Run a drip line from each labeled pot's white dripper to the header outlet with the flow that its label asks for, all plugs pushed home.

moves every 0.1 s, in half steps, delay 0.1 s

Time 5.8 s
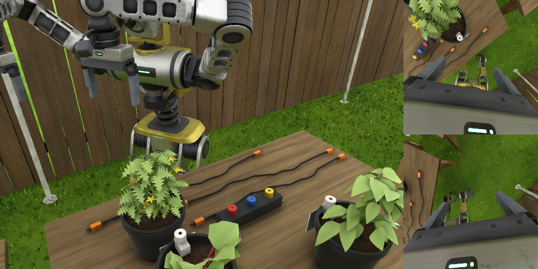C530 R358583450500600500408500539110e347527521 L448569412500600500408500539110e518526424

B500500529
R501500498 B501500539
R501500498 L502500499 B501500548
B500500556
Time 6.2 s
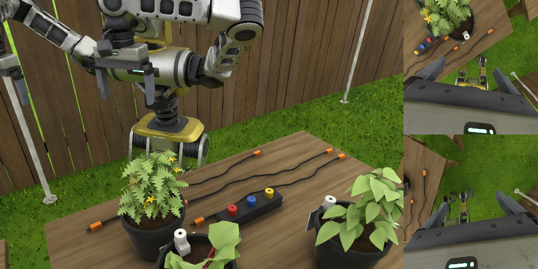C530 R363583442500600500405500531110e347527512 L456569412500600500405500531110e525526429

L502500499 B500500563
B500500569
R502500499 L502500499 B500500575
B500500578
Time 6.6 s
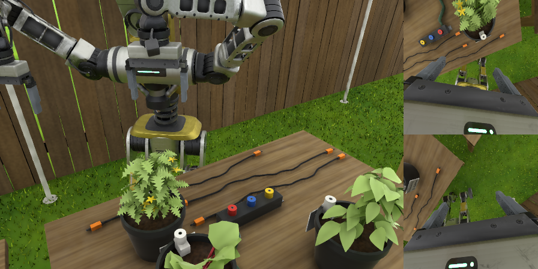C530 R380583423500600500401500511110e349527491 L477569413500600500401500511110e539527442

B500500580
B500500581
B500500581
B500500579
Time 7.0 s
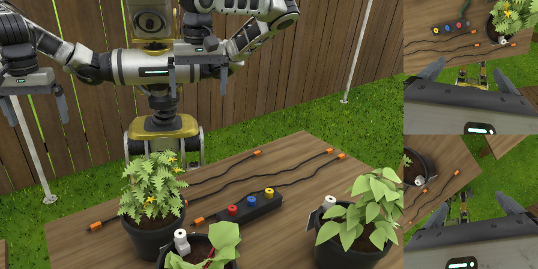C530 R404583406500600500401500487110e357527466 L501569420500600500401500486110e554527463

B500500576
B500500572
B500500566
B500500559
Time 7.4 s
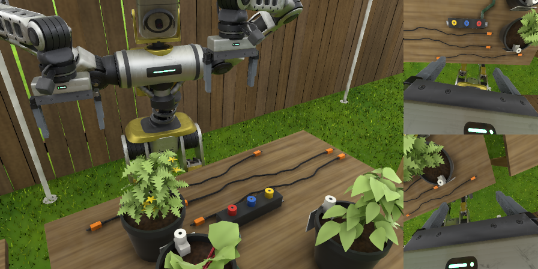C530 R429583397500600500406500465110e370527443 L520569431500600500406500465110e562527486

B500500551
B500500543
R498500499 B500500533
B500500523
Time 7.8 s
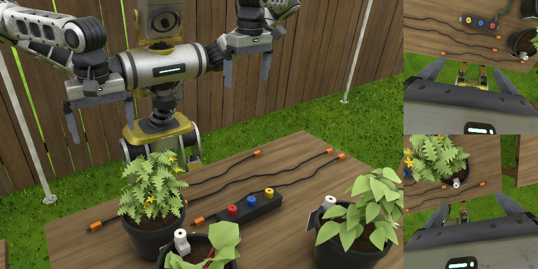C530 R446583393500600500413500452110e382527430 L531569441500600500413500451110e565527502

L498500499 B500500513
R498500501
R498500501
hold
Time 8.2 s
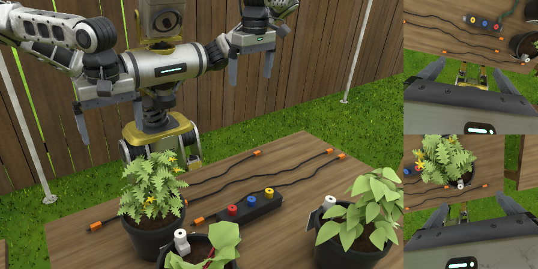C530 R450583393500600500414500449110e386527426 L534569443500600500414500449110e565527507

hold
hold
R486516502504520499460 L505520494500484513460
R470536503507540496460 L511542488499466530460
R455552503510558493460 L518564482498450542460
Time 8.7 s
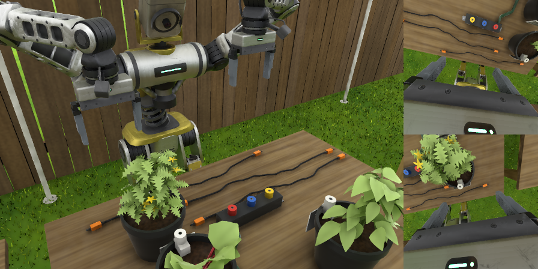C530 R448584393500600501412501453108e385528427 L534571443497600500417497445095e566528507

R447560506512570490463 L519574480498440549470
R442564503512574490500 L519580480499436552500e552564541
R443562499514574490500 L519580480497434553500
R446558494514574490500 L519580480497434551500
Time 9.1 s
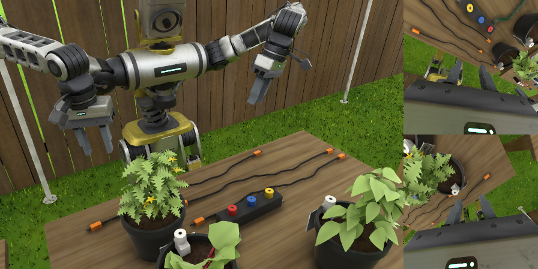C530 R438596394509599507400509500040e372537429 L538586439464593491451473417040e577540513

R451556490514574490500 L519580482496434549500
R459554488516570491500e455566518 L522580483498432549500
R466554485517566488500e468552518 L522578483498430547500
R472552483519562486500e475530522 L522576483499430546500
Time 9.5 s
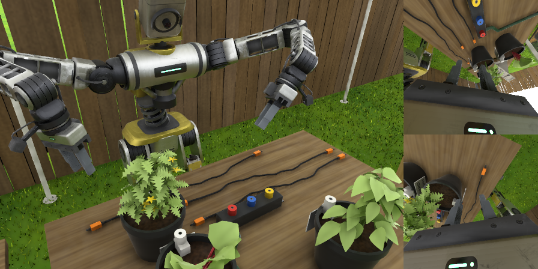C530 R427608392522597510416514553040e360553433 L542603435443575465509464407040e586556525

R473552485520560483500e482502529 L523574485501430544500
R471550486517562480500 L524572489503428543500
R466548485513564475500 L523570493503428543500
R462546484510566470500 L524566497502428541500
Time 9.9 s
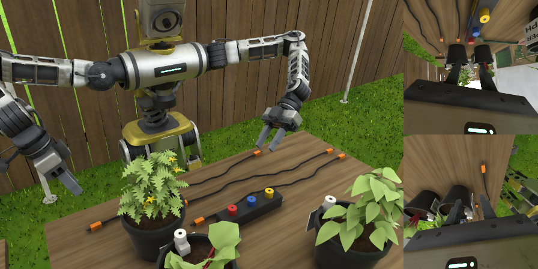C530 R422620389539592509451513586040e356555439 L547620432448557436565478427040e588567534

R460548485507568467500 L526564503504426541500
R464552490504570465500 L527558506506426540500e501506496
R467556495503572468500 L529554512510426539500e502516493
R474558496502576472500 L532552517515426535500e502528493
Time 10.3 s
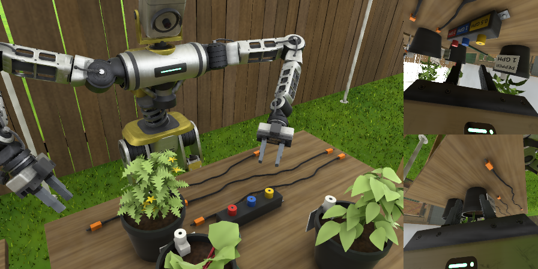C530 R414630386560579488502514599040e353551449 L551633432472546416596506472040e588571537

R478556496503578476500e491510517 L532546524516426533500e501534496
R484556496505578482500e486526517 L531542532521424529500e500538494
R488552495508580485500 L527534540525424526500e500526479
R500546492509580487500 L521530548528424523500e501516462
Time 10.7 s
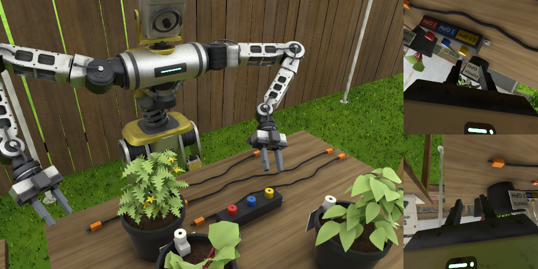C530 R409642385557569455557506582040e349555454 L558643437508554416591530528040e588578536

R504546493512578490500 L519524555529426520500e500504452
R509542495512576492500 L513520563530428516500
R511536501510574493500 L508514569529428512500
R512530507509574495500 L503510572528428508500
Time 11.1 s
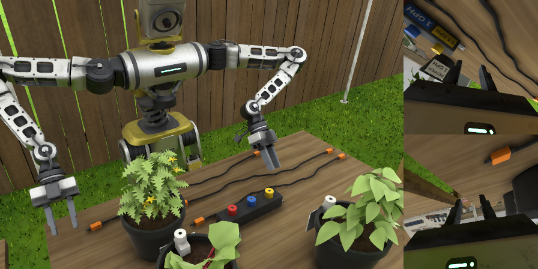C530 R410651383531569435593494537040e349564449 L562649449537573443557530576040e588580527

R516522512510574497500 L499508578525428505500
R520512523513574500500 L493504586523426501500e489508443
R523504533515576502500 L487504596522424497500e489512449
R524492543518578503500 L483502603521422494500e487504452
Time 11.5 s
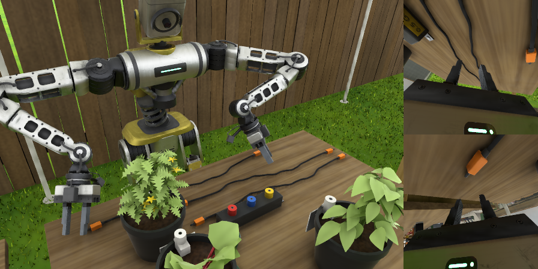C530 R414656387496574433598490483040e356577433 L561651467553583483508515599040e587582516

R526482553518576503500 L478502607520422492500e488494455
R525476553514566504500 L481500594518432490500e491484463
R520478544512552505500 L484500576514446490500e494484475
R510486524507530504500 L492498542508468493500e495488485
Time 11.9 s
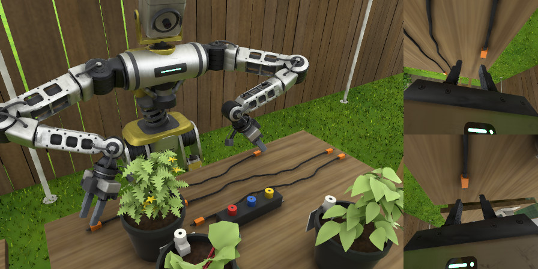C530 R420653397464581454576497435040e370589418 L556651488556579525457502590040e585582507

R502494508502510501500 L498500513e498492492
L500500500
hold
hold
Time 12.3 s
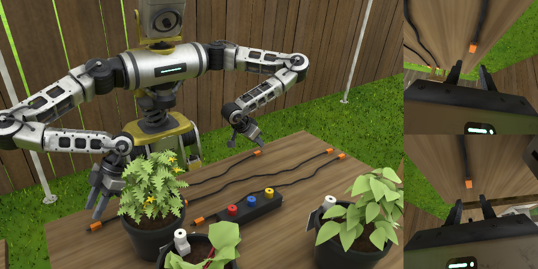C530 R421651400457582462566500425040e375591415 L555651494554576536445500583040e584580505

hold
R499502498
hold
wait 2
R500524500500504500500 L502524501500496500500
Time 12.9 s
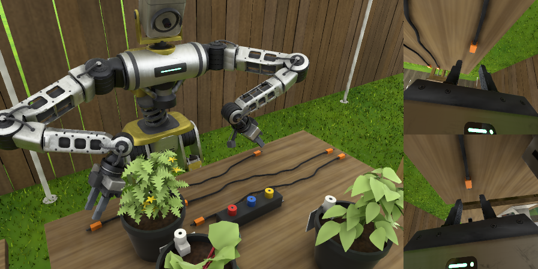C530 R421651400457582462567500425040e374591415 L555651494554576536445500583040e584580505

R499546498500508500500 L504546501500494500500
R499554498 L502554499
R500546500 L499546498
R501536502e509506495 L500536500
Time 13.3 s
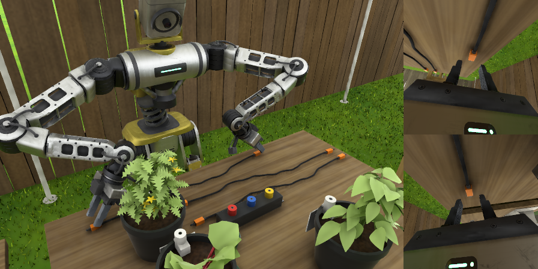C530 R421659400455582463564500423040e376594415 L556659494553576537442500582040e583584504

R500524500e507502496 L500524500
R502512499 L500512500
R500504500
hold
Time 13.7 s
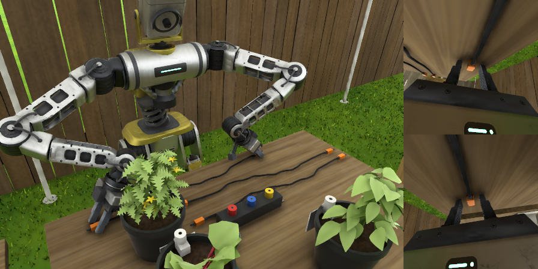C530 R421664400455582463564500423040e378595414 L556664494553576537442500582040e582587503

hold
R500504500502500499460 L500504500498500501460
hold
hold
hold
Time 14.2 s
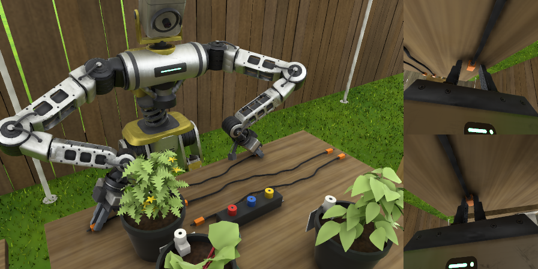C530 R421664400456582463564500423014e378595414 L556664494553576537443500582040e583587503

hold
R499504502500500500500
hold
hold
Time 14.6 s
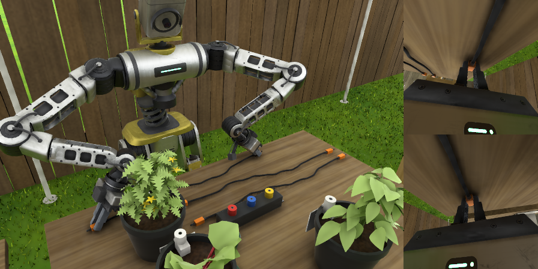C530 R421664400456582463564500423014e378595414 L556664494553576537442500582014e583587503

R501496504502500499500 L499494498
R504478505 L496478495
R511456509503502497500 L498456488499498502500
R522440516506506492500 L506436477495494504500
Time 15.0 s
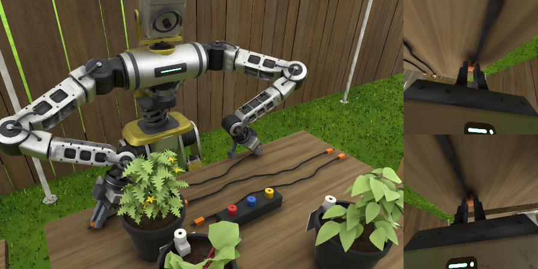C530 R422661401456582464564500423014e378595414 L555661493553577537442500582014e583586503

R535438527510512486500 L521428460488488508500
R547442536516518478500 L541428442479482513500
R557448543520522471500 L554430429474478516500
R565450547522524470500 L556432424472478517500e510454553
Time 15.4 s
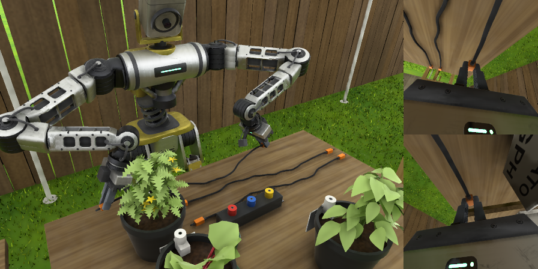C530 R430648407464590476556500417014e378592413 L561646483543584532434505575014e586576511

R576452550522526470500 L555432419472480517500
R583456554520526469500 L550434411470480518500
R592460556516526470500 L543440407470478518500
R600464553512526469500 L535444403470480518500
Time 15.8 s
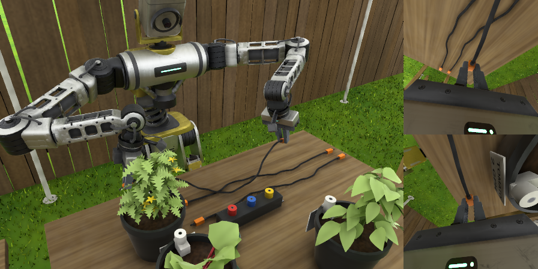C530 R447638418483598495539502408014e384591409 L573631465526595519422510562014e588569520

R607470543510528470500e567506473 L528450399472482517500
R612476531507530469500e571508478 L520454395472482517500e491484463
R615480515503530470500 L515458393473480514500
R620484501501530470500 L512460394473482514500
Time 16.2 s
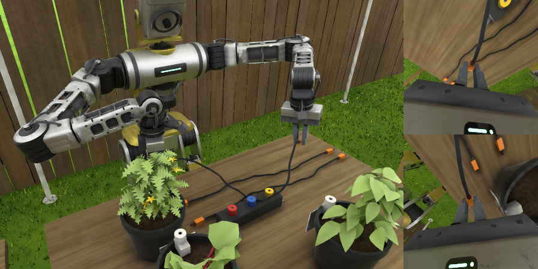C530 R470632426505600502519501402014e399593403 L578621443512599501413510548014e586566514

R620488489499530471500 L508464395473482514500
R619492480498530471500 L504468396473482514500
R618492475496528474500 L502470397475484514500
R618494470496528474500 L503470399475484514500e474496443
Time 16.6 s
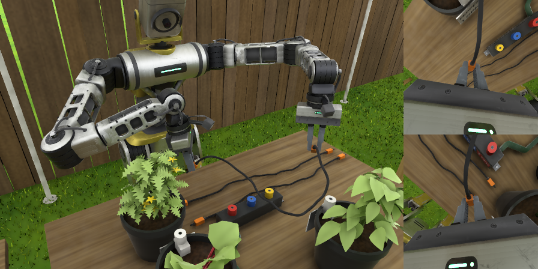C530 R496630424525597498497499400014e415596402 L580613421502599483406508534014e583565503

R618494468496530474500 L501472401475484514500
R617496466496530474500 L499472402476484511500
R605496468495526476500 L498476411478486511500
R587498471496522480500 L499480427480488510500
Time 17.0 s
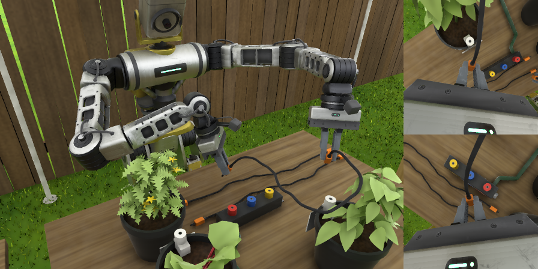C530 R521628417540591489475500403014e430599403 L580606399495594467402503522014e576565490

R559500480496514487500 L500488452487490506500
R526502490496506493500 L500494479
L498498494498498501500
hold
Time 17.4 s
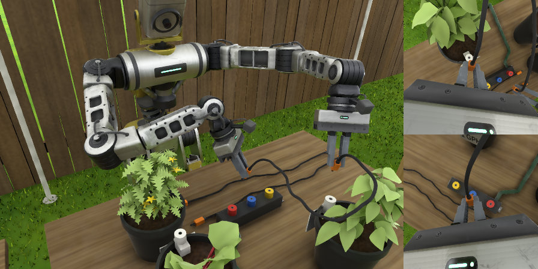C530 R531628414547587484467500406014e439600406 L580604391494591459401500516014e571566484

R498500499500500500500
hold
hold
hold
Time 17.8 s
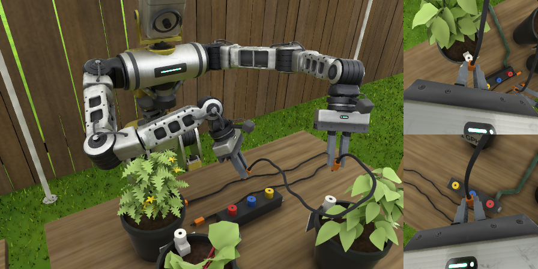C530 R531628414547587484467500406014e438600405 L580604391493591459401500516014e572566484

hold
hold
hold
R513522494494500481500 L500522487480502502500
R524544489486500462500 L501542475460502506500
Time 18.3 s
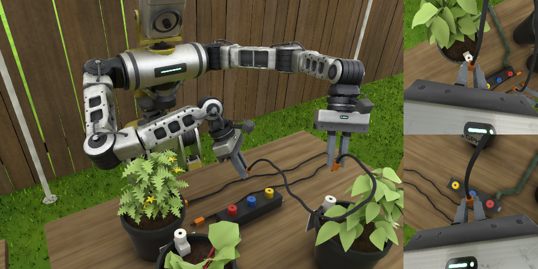C530 R531628414547587484467500406014e438600405 L580604391493591459401500516014e572566484

R524552490484500455500 L501552475452500508500e544558562
R517546495485500457500e469538514 L500544479452500508500e534554557
R510536497487500464500e456548522 L498536488462500507500
R505524496492498473500 L500524494475500506500
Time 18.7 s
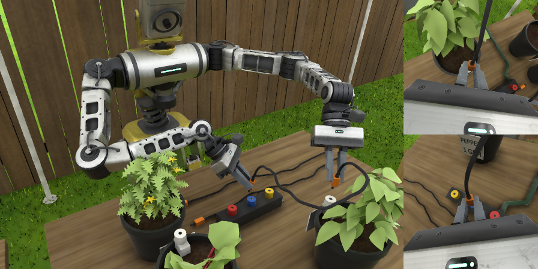C530 R536638412569568475466500406014e428611408 L580613386489573433401500516014e580576495

R503512497496500487500 L499510496486500502500
R501504498
hold
hold
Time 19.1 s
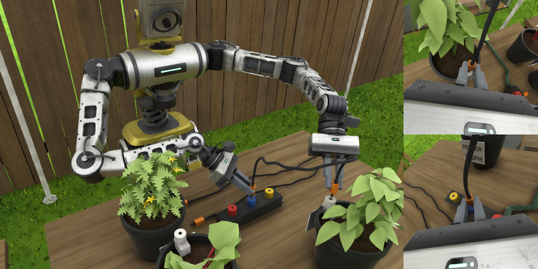C530 R536641412577558473467500406014e424617411 L579617385488564425401500516014e581581499

L500500500
hold
hold
R502506499 L499506498
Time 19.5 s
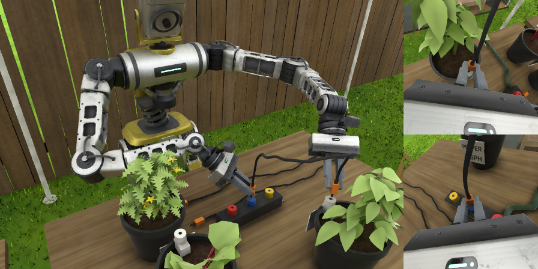C530 R536641412577558473467500406014e424617411 L580617385488565425401500516014e581581498

R502510501 L501512496
R502512501 L501514498
R500510500 L500510500
R500512500 L501510502
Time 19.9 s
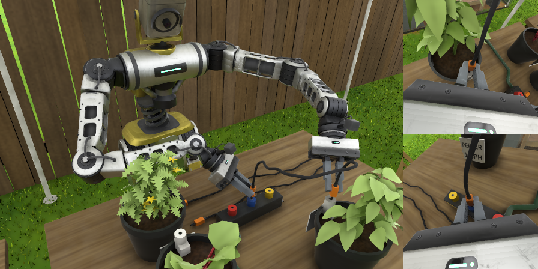C530 R537643412577558473467500406014e424618412 L580619384487565425401500516014e581582498

R500512500 L500514500
R499510498 L500516500
hold
hold
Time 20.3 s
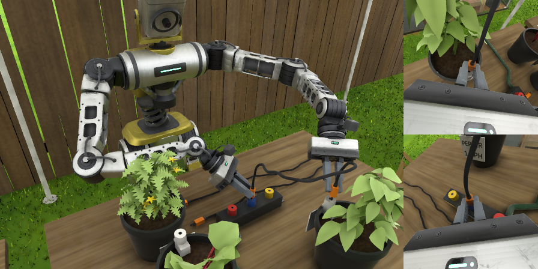C530 R537644412577557473467500406014e424619413 L580619385488563424401500516014e581583498

hold
hold
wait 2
L501510502
L502504506
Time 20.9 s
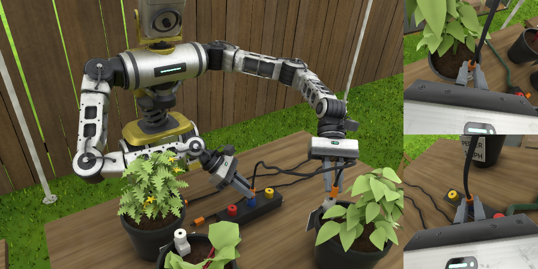C530 R537644412577557473467500406014e424619413 L580619385488563424401500516014e581583498

hold
L501506504
L500506500
L502510499
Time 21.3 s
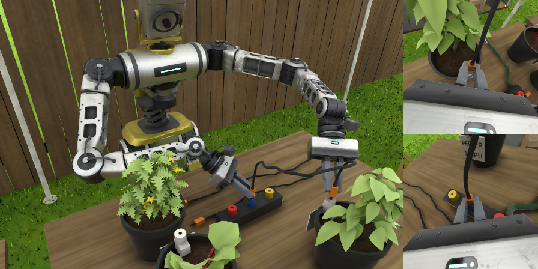C530 R537644412577557473467500406014e424619413 L580619385487564425401500516014e581583499

hold
L502508499
hold
hold
R503522495 L503524495
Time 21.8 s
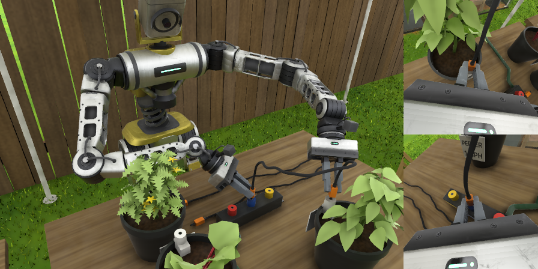C530 R537644412577557473467500406014e424619413 L580620385487564424401500516014e581583499

R504536493 L506540492
R505540490 L507548489
R509548489 L509556487
R509548487 L508562485
